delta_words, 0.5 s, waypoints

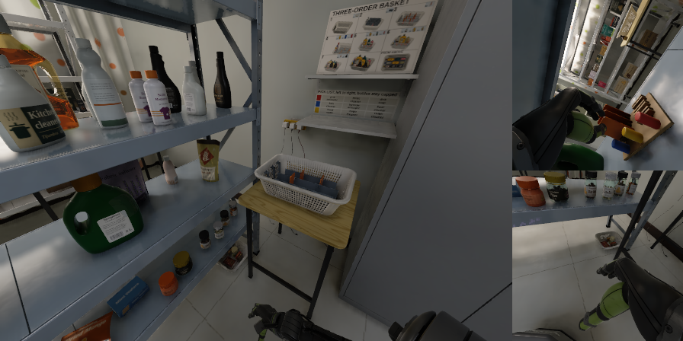R -4 844 280, -40 89 -22, -25 13 96, 96, tips 15 -10 124, 21 99 126, 4 103 125, -13 104 121, -28 103 103. L -817 374 132, -68 73 -9, 62 51 -60, 12, tips 15 -33 124, 24 -60 126, 6 -61 126, -10 -40 66, -22 -39 59. Base. Head -29 29. Camera 1287, 0 48 88, 100 0 0

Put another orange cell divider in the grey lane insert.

R right 0t500500500i500505498m500500500l501501500 L left 54 down 3 near 17 tipaway 0 close 1t500500500i500500500m500500500r500500499l500500500 B500500500
